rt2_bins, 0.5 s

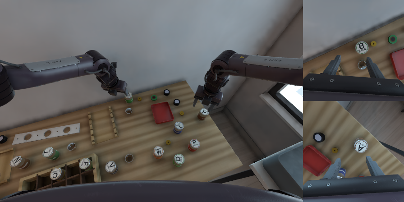R 521 -254 135, 0 0 -100, -42 -91 0, 66. L 612 177 133, 31 -6 -95, -17 -98 1, 66. Base. Head 0 55. Camera 127 8 749, 57 -1 -82, 0 -100 1

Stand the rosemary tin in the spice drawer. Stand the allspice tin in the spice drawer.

0 127 128 129 128 128 128 103 127 128 128 128 128 128 101 136 105 128 128 128
